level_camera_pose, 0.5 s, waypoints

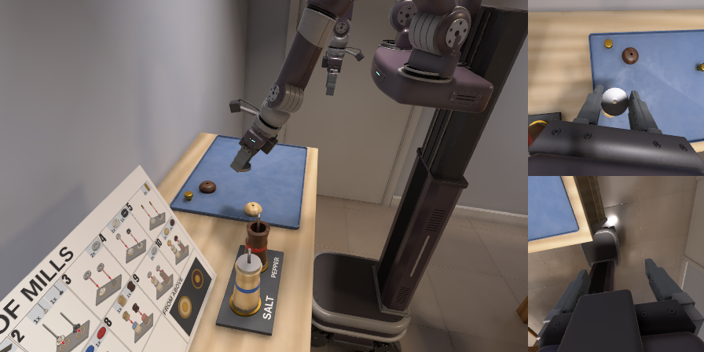R 287 367 1285, 0 100 0, 16 0 99, 94. L -28 433 770, -43 89 18, 40 0 92, 43. Base. Camera 1431, 4 52 85, 100 -8 0
R572592571500600500516500599094 L493608442457589518540500592043 B500500500

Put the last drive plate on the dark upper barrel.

L511600396458591504508500600033
